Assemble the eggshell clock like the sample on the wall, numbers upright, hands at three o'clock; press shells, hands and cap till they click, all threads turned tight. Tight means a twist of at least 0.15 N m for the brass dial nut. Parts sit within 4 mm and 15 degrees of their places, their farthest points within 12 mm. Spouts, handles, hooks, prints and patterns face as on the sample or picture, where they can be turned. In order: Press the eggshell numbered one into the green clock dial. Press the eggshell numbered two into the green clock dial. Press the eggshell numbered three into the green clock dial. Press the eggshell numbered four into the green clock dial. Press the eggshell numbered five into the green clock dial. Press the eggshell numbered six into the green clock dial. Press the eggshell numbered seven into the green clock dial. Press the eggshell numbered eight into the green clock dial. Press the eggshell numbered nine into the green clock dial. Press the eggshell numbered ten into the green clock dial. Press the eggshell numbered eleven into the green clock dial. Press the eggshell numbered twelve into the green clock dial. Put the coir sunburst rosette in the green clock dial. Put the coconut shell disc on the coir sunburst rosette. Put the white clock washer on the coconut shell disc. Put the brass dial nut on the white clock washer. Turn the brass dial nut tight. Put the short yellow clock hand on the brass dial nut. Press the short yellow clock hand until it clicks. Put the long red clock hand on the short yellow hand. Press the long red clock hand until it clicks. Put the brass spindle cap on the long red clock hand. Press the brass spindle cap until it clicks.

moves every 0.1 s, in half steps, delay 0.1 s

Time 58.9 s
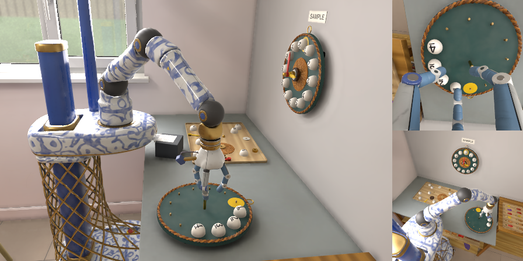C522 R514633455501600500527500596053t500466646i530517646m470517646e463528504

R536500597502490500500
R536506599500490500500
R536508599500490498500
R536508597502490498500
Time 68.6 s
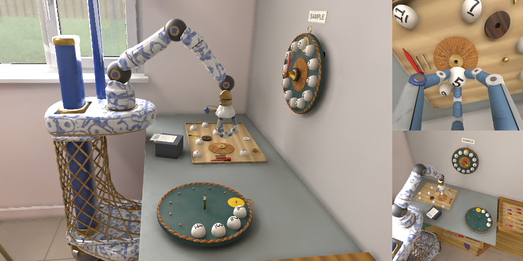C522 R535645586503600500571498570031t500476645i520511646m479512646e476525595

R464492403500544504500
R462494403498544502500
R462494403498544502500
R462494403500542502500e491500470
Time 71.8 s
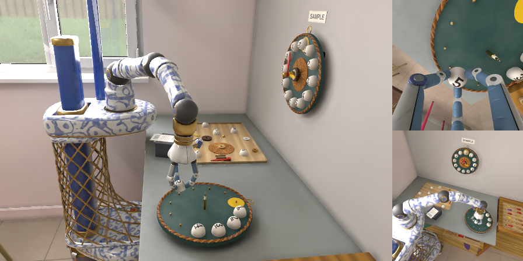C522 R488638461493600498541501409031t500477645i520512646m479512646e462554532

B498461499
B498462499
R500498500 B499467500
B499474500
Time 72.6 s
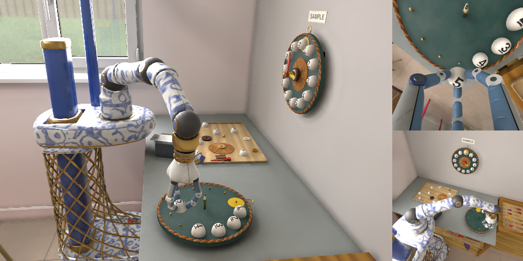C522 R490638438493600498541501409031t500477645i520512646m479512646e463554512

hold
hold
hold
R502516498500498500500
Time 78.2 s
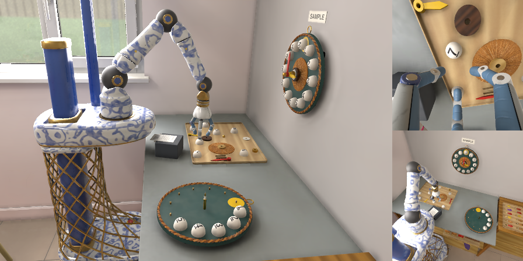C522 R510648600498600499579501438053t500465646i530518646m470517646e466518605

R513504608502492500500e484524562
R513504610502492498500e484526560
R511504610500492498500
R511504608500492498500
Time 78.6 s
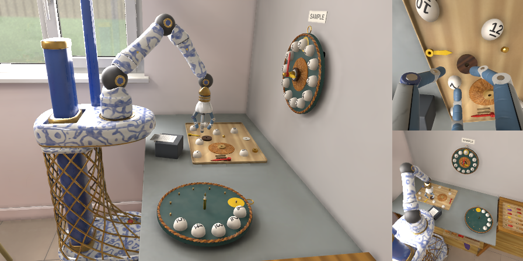C522 R513649624498600499582501443053t500465646i530518646m470517646e462524619

R513504608502492498500
R513504610502492498500
R511504606502492498500
R511504596502492498500
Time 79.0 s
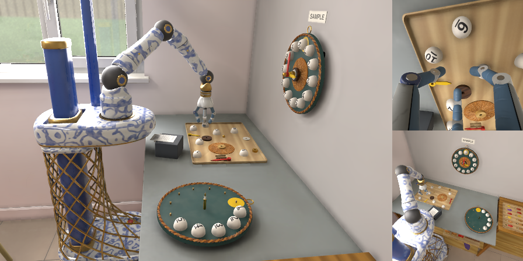C522 R516650648499600499586500448053t500465646i530518646m470517646e460533630

R510504580502492500500
R508504558502490500500
R505504536502492498500
R500500518502496498500
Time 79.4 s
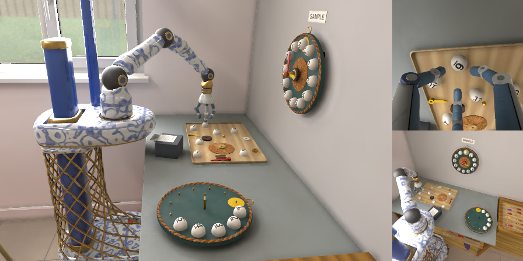C522 R517651664499600499589500454053t500465646i530518646m470517646e460540635

hold
hold
R502500498
R502504500
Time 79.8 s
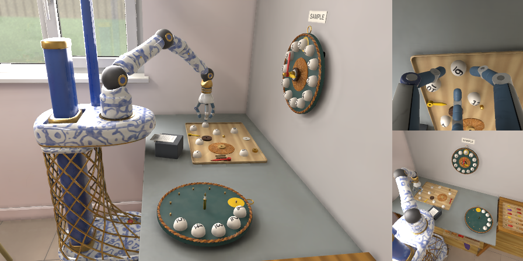C522 R517651666500600500589500455053t500465646i530518646m470517646e460540635

R502524500
R504546498
R502546498
R500534500
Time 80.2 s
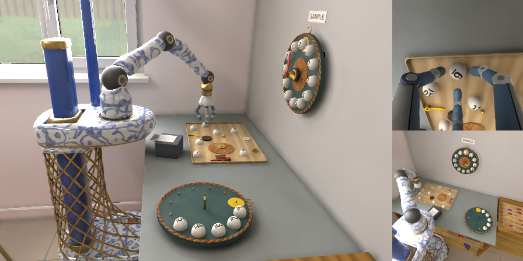C522 R518658665500600499589500455053t500465646i530518646m470517646e462545636

R500516500
hold
hold
hold
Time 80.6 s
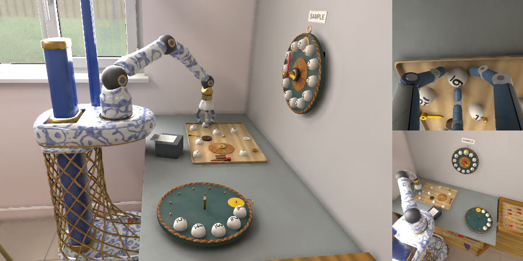C522 R518661665500600500589500455053t500465646i530518646m470517646e463546636

Rt500501500i498499500m502499500
Rt500504500i496498500m504498500
hold
Ri496497500m504498500
Rt500503500i496497500m503498500
Rt500503500i496497500m503498500
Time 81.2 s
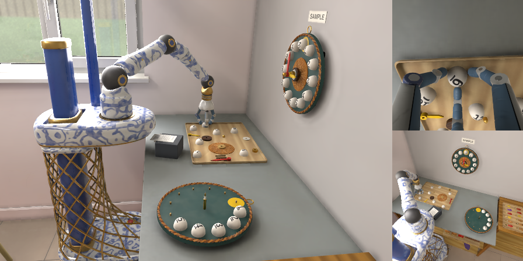C522 R518661665500600500589500455044t500469646i526515646m475515646e463546636

Rt500503500i496498500m503498500
Rt500503500i496498500m503498500
Rt500503501i496498500m503498501
Rt500503501i496498500m504498501
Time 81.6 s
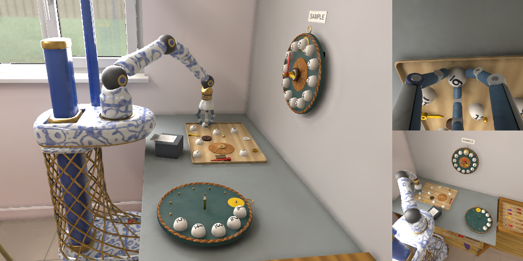C522 R518661665500600500589500455037t500472646i522513647m478513646e463546636

Rt500503499i494496498m506497498
Rt500513494i482489490m518490490
Rt500523488i471483480m529484480
Rt500525487i469483478m530483479
R500496500i470483479
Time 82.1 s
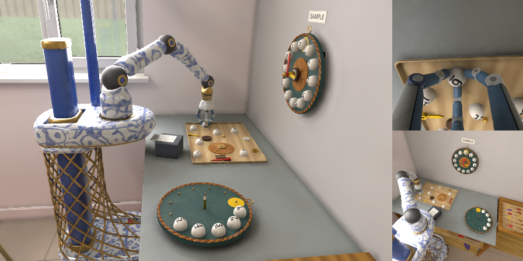C522 R518661665500600500589500455030t500475646i519511646m481511646e463546636

R500476498i470483480
R498456490
R493450462500494500500
R488454432500488500500
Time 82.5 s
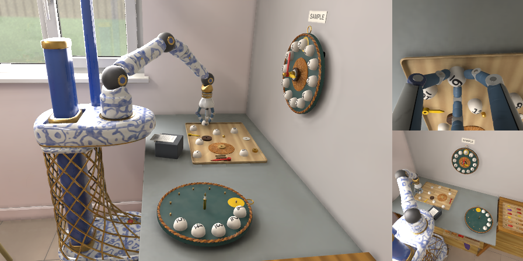C522 R518655664500600500590500456030t500476645i519511646m481511646e461539633

R486470410500488500500
R483486398500488500500
R483492396498488502500
R483494398498488502500
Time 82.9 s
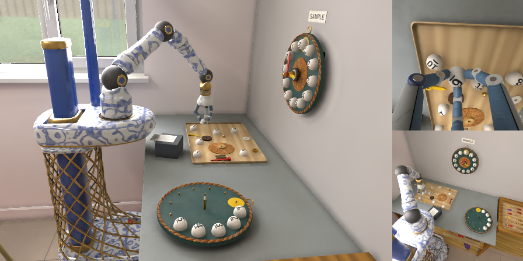C522 R514649643501600501593500464030t500476645i519511646m481511646e462526622

R485494396498488500500
R485492396498486500500
R483492396500486502500
R483494396500488502500
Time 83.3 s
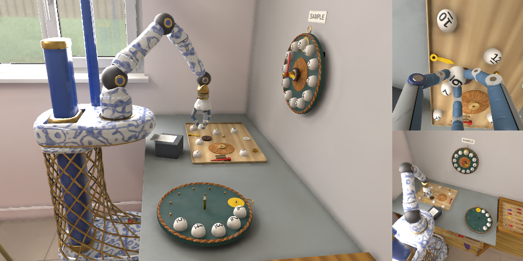C522 R511648621500600500597500474030t500476645i519511646m481511646e464518609

R483494398498488500500
R485492398498488500500
R483492396498488500500
R483494396498488500500
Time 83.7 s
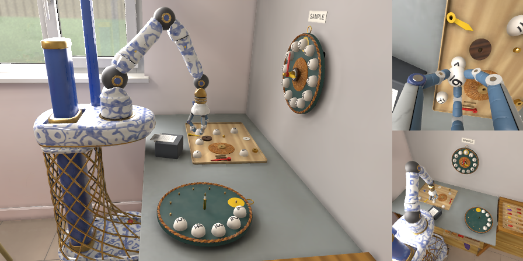C522 R507646598500600500599500483030t500476645i519511646m481511646e465513594

R485494398498488500500
R485492398500488502500
R483492396500488502500e498490440
R483494396498488500500
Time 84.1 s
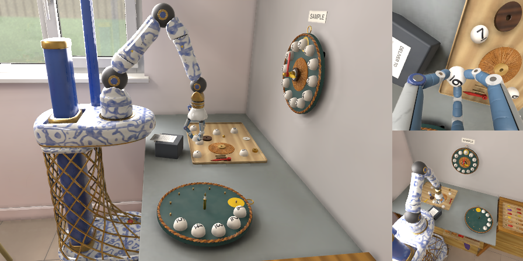C522 R503645578500600500600500492030t500476645i519511646m481511646e465511583

R483494398498488500500
R485492398498488500500
R485492396498488500500
R483494396500488500500
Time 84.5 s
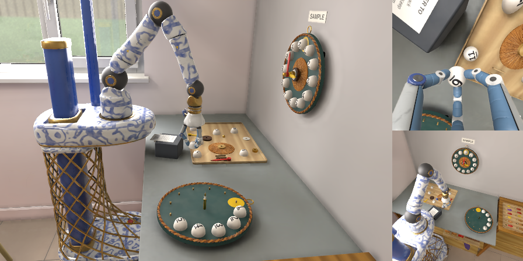C522 R499643552500600500600500503030t500476645i519511646m481511646e463509566

R483494398500488500500
R483494398498488500500
R483492396498488500500
R483492396498488500500
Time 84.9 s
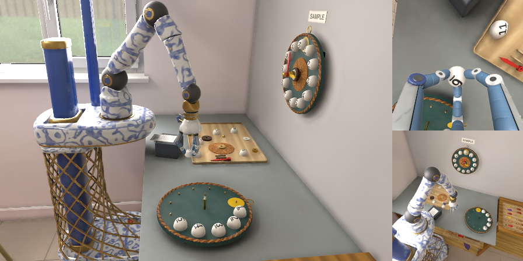C522 R495642529500600500599500512030t500476645i519511646m481511646e459510552

R483494396498488500500
R483494398500488500500
R485492398500488500500
R483492398498488500500
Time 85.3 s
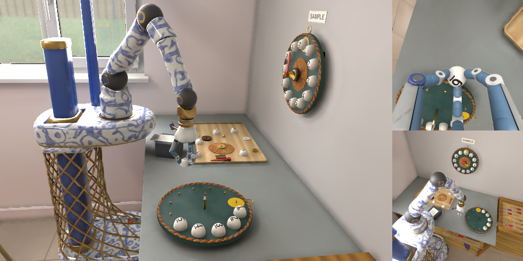C522 R491641506500600501598500522030t500476645i519511646m481511646e456514539

R483492398498488500500
R483494398498488500500
R483494396498488500500
R483492396498488500500
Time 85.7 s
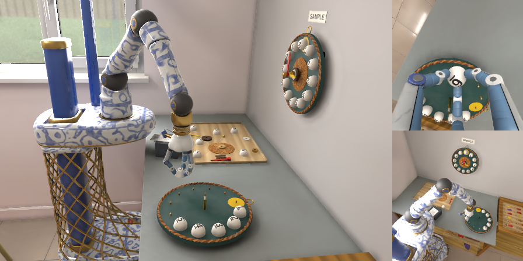C522 R488639486500600500596500530030t500476645i519511646m481511646e453518530

R483492396500488500500
R483494400500488498500
R486494408498488498500
R488494424498488500500
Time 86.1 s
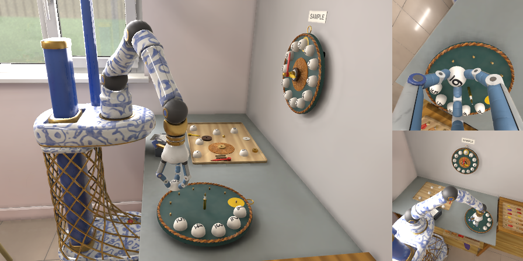C522 R484638463500600501592500539030t500476645i519511646m481511646e450527518

R493496446498488500500
R495498464498488500500
R498498482
hold
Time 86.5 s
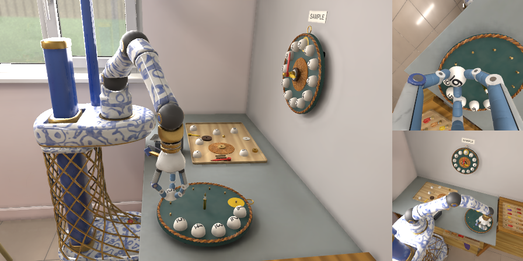C522 R482637450500600500588500548030t500476645i519511646m481511646e448534512

hold
hold
R500518502500498500500
R500536502
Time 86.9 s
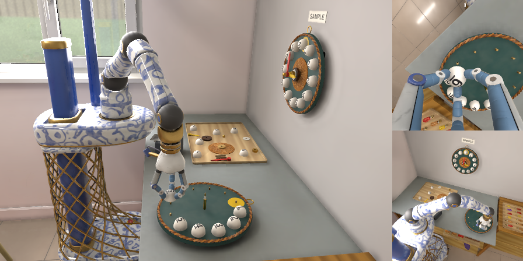C522 R482637450500600500588500548030t500476645i519511646m481511646e448535511

R500550502500498500500
R500554502
R500544500498498498500
R500530500498496498500
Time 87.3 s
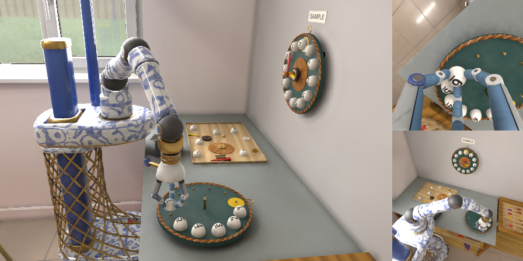C522 R482647450500600500587500549030t500476645i519511646m481511646e449539509

R500522502500498500500
R500518500i471483481m529483480
R500516498
R500516500
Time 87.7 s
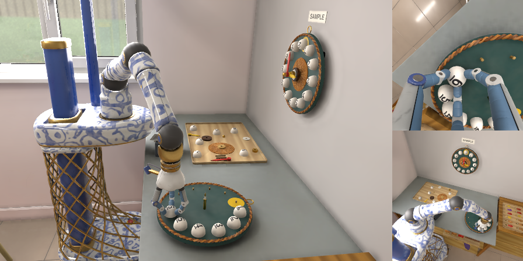C522 R482653450500600500586500550030t500476645i519511646m481511646e450543508

R500516500
R500522500
R500528500t500523489i470483480
R500534500
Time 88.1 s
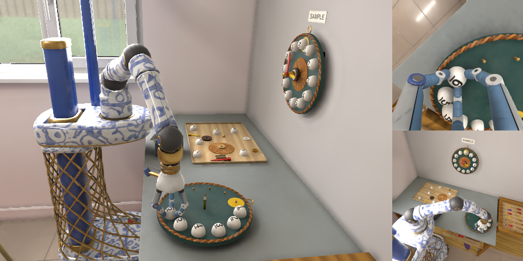C522 R482654450500600499586500550030t500476645i519511645m481511645e450544507

hold
hold
R502522500t500517492i476486487m523487487
R500512500t500506498i491495497m508495497
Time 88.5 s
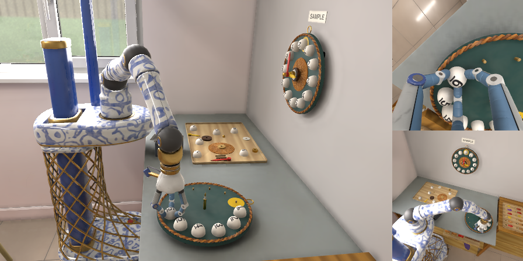C522 R482655450500600499586500550030t500476645i520511645m481511645e450544507

R500506500t500499500i500500501m500500501
R500496500t500499500i501501500m499501500
R500476502t500499500i501501500m499501500
R502456508t500498499i501501499m499501499
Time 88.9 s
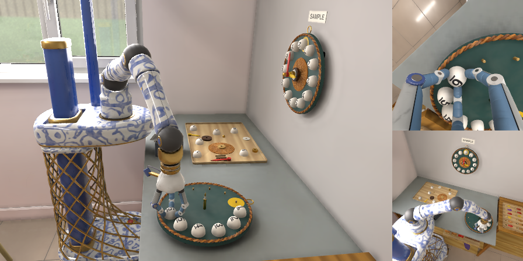C522 R482654450500600500586500550034t500474645i521512646m479512646e450543508

R505448536t500494500i506504500m493504500e505448532
R510454568t500493501i508504501m492504501
R514472590i507504501m493504501
R517488600m496502501
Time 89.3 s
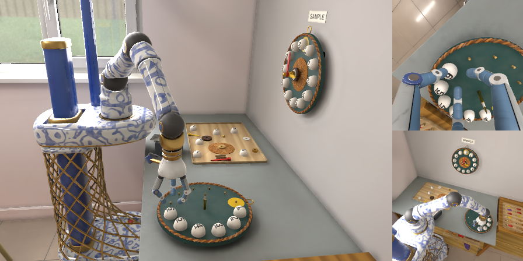C522 R483645458500600499586500550044t500469645i525515646m474515646e450532514

R517494604t500498501
R517494604i502501500m498501500
R517496602
R517496602
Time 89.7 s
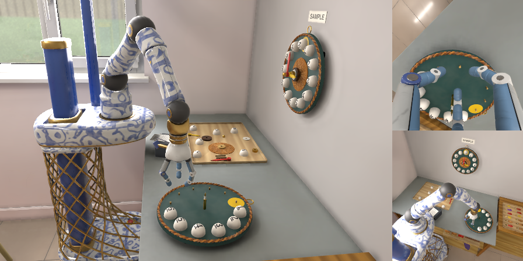C522 R487642483500600499587500550053t500465646i530517646m470517646e453519529

R517494602
R517494602
R517496604
R517496604
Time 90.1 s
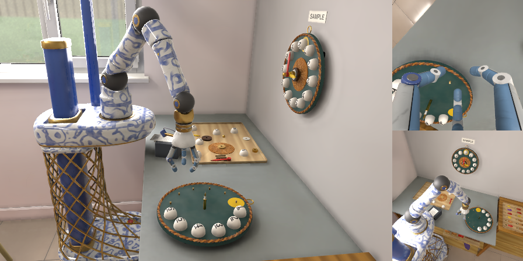C522 R491641506500600499587500550054t500465647i530518646m470518646e455512541

R517496602
R517496602
R517494602
R517494602
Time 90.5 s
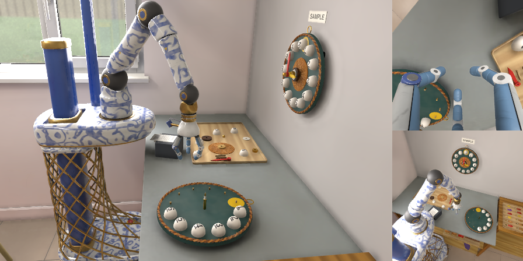C522 R495640529500600499587500550054t500465647i531518646m469518646e457508554

R517496600
R515496602
R515494604
R517496602
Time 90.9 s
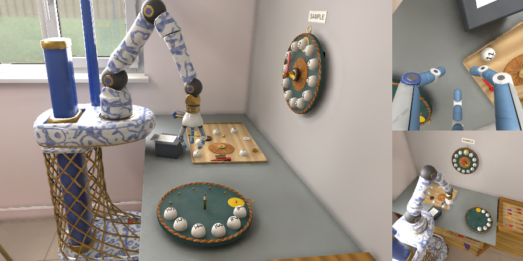C522 R499639551500600499587500550054t500465647i531518646m469518646e459506566

R517498602
R517500602
R517508600
R515520600
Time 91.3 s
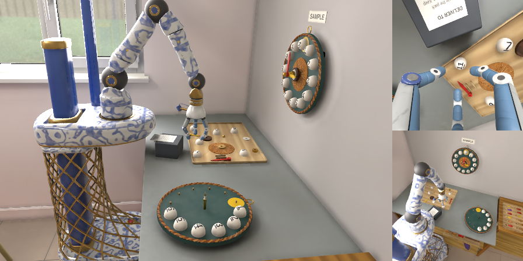C522 R503639574500600499587500550054t500465647i531518646m469518646e461507579

R515532596
R514540592
R514540582
R512534568
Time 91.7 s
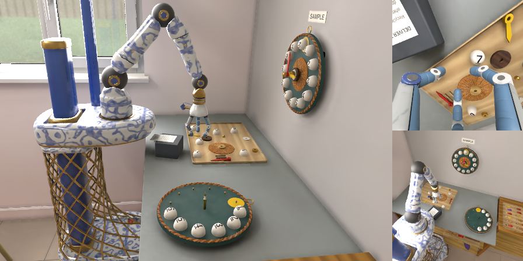C522 R506647595500600499587501550054t500465647i531518646m469518646e467514591

R507524550
R505514532
R500506514
hold
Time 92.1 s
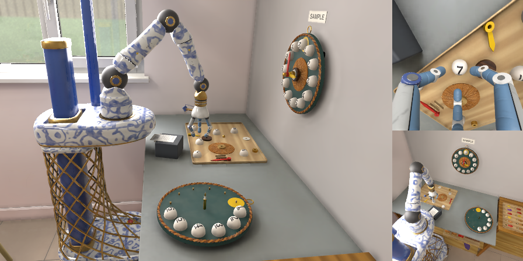C522 R508651605500600499586500550054t500465647i531518646m469518646e469517596

hold
hold
R504524500
R504548500
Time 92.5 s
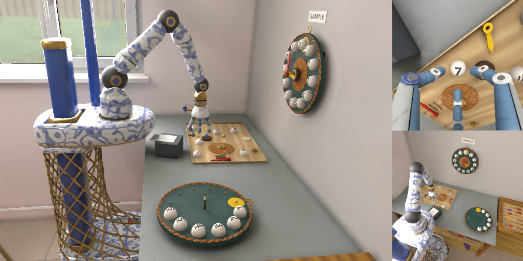C522 R508651605500600499586500550054t500465647i531518646m469518646e469517596

R502548500
R500532498
R500516498
R500504500
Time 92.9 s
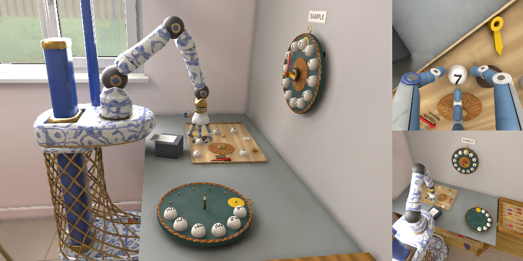C522 R508661605500600499586500550054t500465647i531518646m469518646e475524597

hold
hold
Rt500503500i498499500m502499500
Rt500505500i496498500m504498500
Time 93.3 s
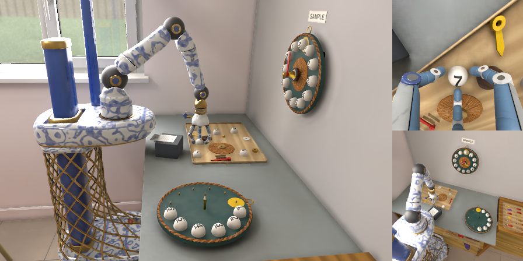C522 R508661605500600499586500550054t500465647i531518646m470518646e475524597

Rt500505500
Rt500505500i496498500m504498500
Rt500505500i496498500m504498500
Rt500505500i497498500m504498500
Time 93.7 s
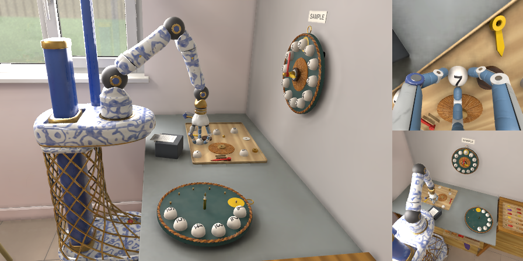C522 R508661605500600499586500550042t500472646i526515646m474515646e475524597

Rt500505500i497498500m504498500
Rt500505500i497498500m504498500
Rt500501500i496498500m504498500
Rt500501500i499499500m501499500
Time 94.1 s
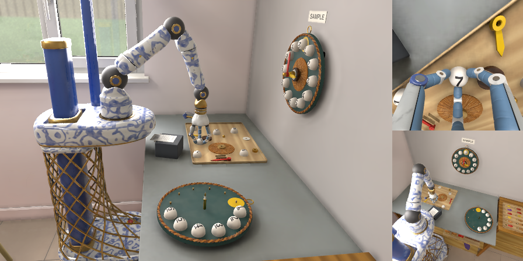C522 R508661605500600499586500550035t500476647i524514647m478514647e475524597

Rt500511495i487492494m512492494
Rt500521490i476486486m524486486
R500496500t500527485i469482479m531482479
R500476498t500525486i470482480
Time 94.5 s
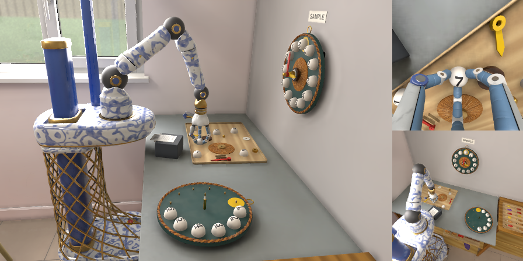C522 R508661605500600499586500550031t500478646i521513645m479512646e475524597

R498454492500502500500t500524487i471482481
R493448460500510500500
R486454426500520500500
R483468406500532500500
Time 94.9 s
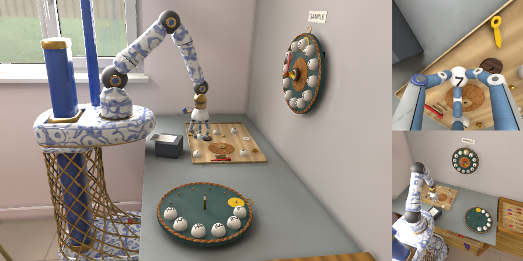C522 R507652599501600499589500545030t500479645i521513645m479512645e471518594

R481482396500540500500e487478450
R481490394500544500500e491486450
R479490395500546502500e491488450
R479490395500548502500
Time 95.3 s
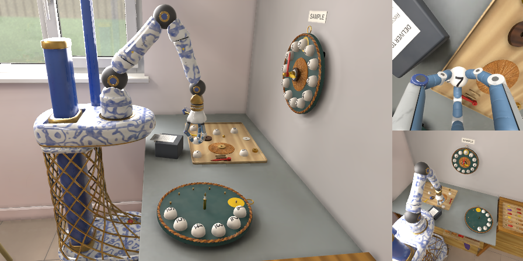C522 R502648573501600500599499512030t500479645i521513645m479512645e466512579

R481490392500550500500
R481490392500550500500
R479488393500548500500
R479488395498548500500i471481481m531484480
